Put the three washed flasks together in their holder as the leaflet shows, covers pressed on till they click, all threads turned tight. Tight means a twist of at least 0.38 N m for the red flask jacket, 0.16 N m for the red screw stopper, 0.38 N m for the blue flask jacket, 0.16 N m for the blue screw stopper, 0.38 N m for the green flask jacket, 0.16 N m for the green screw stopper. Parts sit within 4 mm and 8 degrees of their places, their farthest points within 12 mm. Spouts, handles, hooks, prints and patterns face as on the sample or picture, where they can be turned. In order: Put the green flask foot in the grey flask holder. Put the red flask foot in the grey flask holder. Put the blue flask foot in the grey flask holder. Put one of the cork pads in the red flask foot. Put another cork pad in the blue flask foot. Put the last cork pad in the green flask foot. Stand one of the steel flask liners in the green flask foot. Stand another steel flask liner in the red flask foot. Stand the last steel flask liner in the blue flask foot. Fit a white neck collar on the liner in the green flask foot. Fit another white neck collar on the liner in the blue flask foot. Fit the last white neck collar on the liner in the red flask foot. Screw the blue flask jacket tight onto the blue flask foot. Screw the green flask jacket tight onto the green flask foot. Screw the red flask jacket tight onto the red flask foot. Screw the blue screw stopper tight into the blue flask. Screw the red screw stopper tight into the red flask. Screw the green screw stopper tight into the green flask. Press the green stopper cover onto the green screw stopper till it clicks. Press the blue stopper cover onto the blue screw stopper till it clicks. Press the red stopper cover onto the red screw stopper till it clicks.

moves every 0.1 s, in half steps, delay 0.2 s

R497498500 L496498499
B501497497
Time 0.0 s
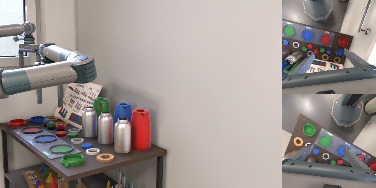C511 R391598667500600500414500551128e443544601 L338572762500600500414500551128e255519743

B505489490
B509478481
R507502496 B513466471
B517456463
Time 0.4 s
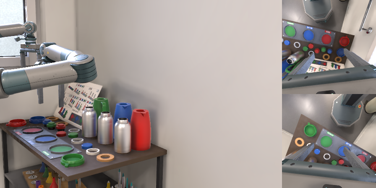C511 R396597663500600500415500553128e448544596 L345572760501600500415501553128e264519743

L509498492 B520448456
B521443451
B522440447
B522438446
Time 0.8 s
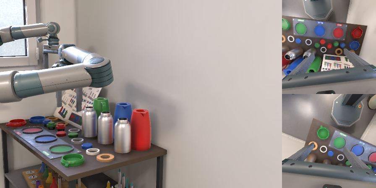C511 R427598643500600500423500564128e468544570 L389572745500600500423500563128e305519739

B522439447
B521442450
B519447454
B517454460
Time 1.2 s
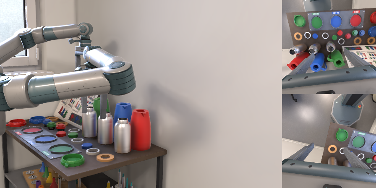C511 R459598613499600500434499575128e487544535 L437572720500600500433500575128e353519727

B514463467
B511474476
B506485486
hold
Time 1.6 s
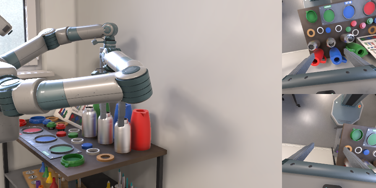C511 R476598591499600501442499581128e497544511 L465572699499600500441499581128e382519716

hold
hold
hold
hold
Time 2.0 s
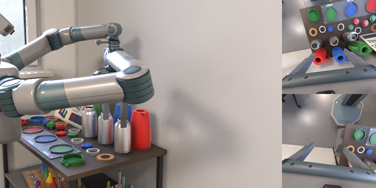C511 R476598590500600500442500582128e498544509 L466572699500600500442500581128e384519715

hold
hold
hold
R499498485 L487506489500502500487
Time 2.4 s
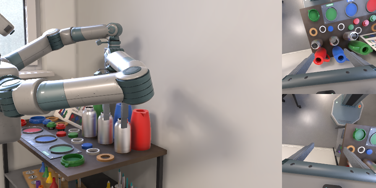C511 R477598589499600500442500582128e498544509 L467572698500600500442500582128e385519715

R504498465 L478518473
R513498436 L468538454497504501500
R516496416 L460554441497506501500
R520494399 L451572431497508503500
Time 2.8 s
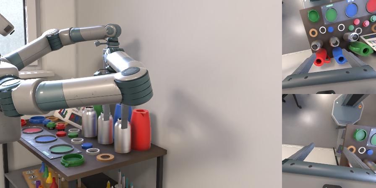C511 R478598585500600500442500582128e496545503 L465575694500600500443500582115e383520716

R522494389 L446582425496510505500e493530519
R521496391498500499500 L443588422496512505500e501534515
R519496402 L443590422495512507500e507534511
R515496425 L443588422495512507500e512538509
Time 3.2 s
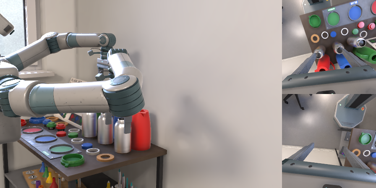C511 R482598566500600501442499582128e488550484 L456589682497600499448500585115e381524720

R509496446 L445590422495512507500e518540504
R505498470 L445590422495514507500e523542500
R501498485 L445590422495514507500e529544496
L443588422495514507500e532544493
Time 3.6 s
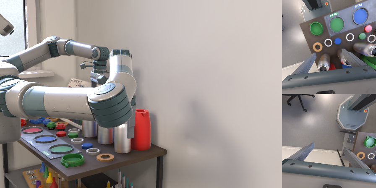C511 R485597555500600500442499582128e481553474 L447605668493600497454500589115e384531721

L443590422495514507500e536548490
L443590422495514507500e539550487
L445590422495512507500
L445590422496512505500
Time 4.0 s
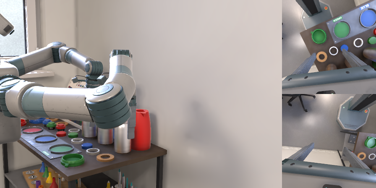C511 R485598554500600500442500582128e481553473 L438621654489599496462500593115e389538719

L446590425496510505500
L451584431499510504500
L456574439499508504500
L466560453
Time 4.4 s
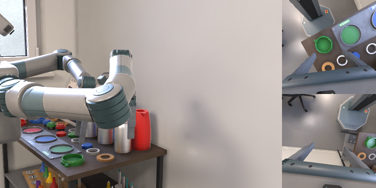C511 R485597555500600500442500582128e481553473 L429637641485599495469500595115e398548715

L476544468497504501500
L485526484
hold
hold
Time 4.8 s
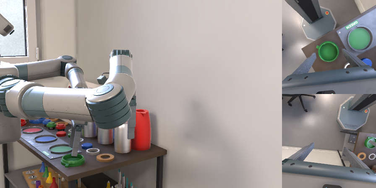C511 R485597555500600500442500582128e481553473 L424646634484599495471500596115e402555712

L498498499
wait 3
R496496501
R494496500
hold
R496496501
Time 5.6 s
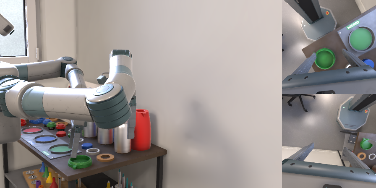C511 R485597555500600500442500582128e481552473 L424647634484599495471501596115e402555712

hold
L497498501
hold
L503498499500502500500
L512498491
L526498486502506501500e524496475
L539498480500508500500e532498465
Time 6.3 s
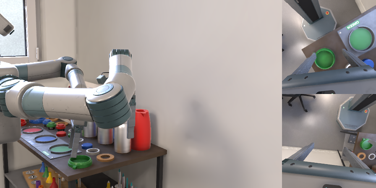C511 R484597555500600500442500582128e481552474 L425646634484599495472501596115e403555711

L542498479500510500500
L534498483500508500500
L521500489
L512498496
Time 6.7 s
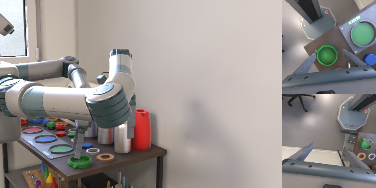C511 R485597554500600500442500582128e481552473 L431646631483598496476500597115e408555706

hold
hold
hold
L498510499500492500500
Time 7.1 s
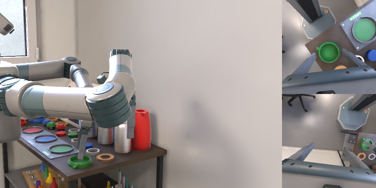C511 R484597555500600500442500582128e481552473 L434646630483598496478500597115e409555705

L498524499500486500500
L498532499500486500500
L497532501
L497526501
L497520501
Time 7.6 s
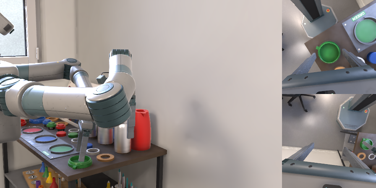C511 R485597555500600500442500582128e481552473 L434650630483598495471500596115e409558705

hold
L498504499
hold
hold
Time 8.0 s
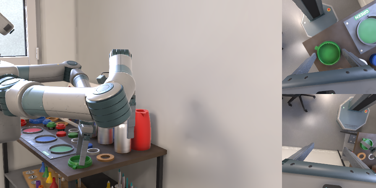C511 R485597555500600500442500582128e481552473 L434654630483598495471500596115e409560705

L497498501500500500460
L497498501498500499460
L497498501498500499460
L498498499501500498490
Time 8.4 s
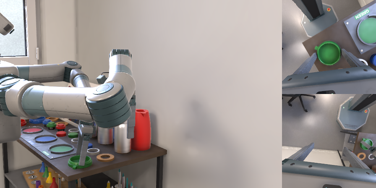C511 R485597554500600500442500582128e481552473 L434654630483598495471500596100e409560705

L497490501501500498490
L497476501500502500490
L488460515500508500500
L472450535500518500500
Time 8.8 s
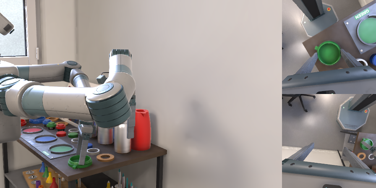C511 R485597554500600500442500582128e481552473 L434653630484599495471500596100e408559705

L453450559500528500500
L437460579500538500500e438464558
L428474593500544500500e425470566
L422484597500548500500
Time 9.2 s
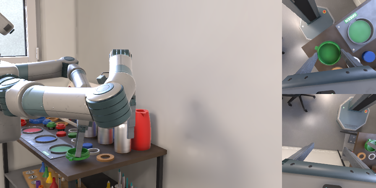C511 R484597554500600500442500582128e481552473 L428645638484599497486500599100e401553712

L421490599499550502500
L421494601501550503500
L424498596501544503500
L432500588502538501500
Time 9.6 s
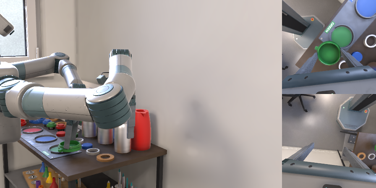C511 R484597555500600500442500582128e481553473 L414643656483599502515501599100e385550725

L444504571502530501500e426496539
L457508554502522501500e442498530
L471508534e463500519
L485504518500506500500
